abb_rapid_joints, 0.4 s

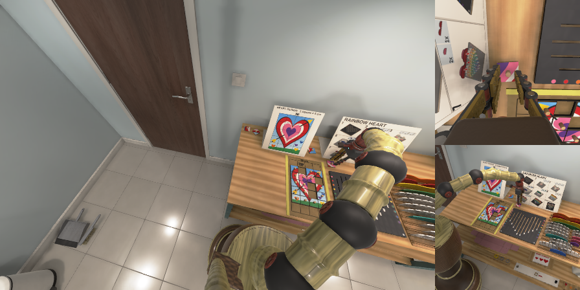R joints 26 60 15 44 0 61 52, 755 -355 41, -1 0 -100, -98 -20 0, 27. Torso joints 257. Base. Camera 48 212 905, 52 21 -83, 36 -93 0
MoveAbsJ [26.2,59.7,15.2,44.0,0.1,61.1,52.4], vmax, fine, tool0;
g_MoveTo 26.8;
Set_torso [257.5];
Set_base [0.0,0.0,0.0];

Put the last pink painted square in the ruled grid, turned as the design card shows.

MoveAbsJ [26.1,60.7,15.8,44.0,0.1,59.6,52.5], vmax, fine, tool0;
g_MoveTo 0.0;
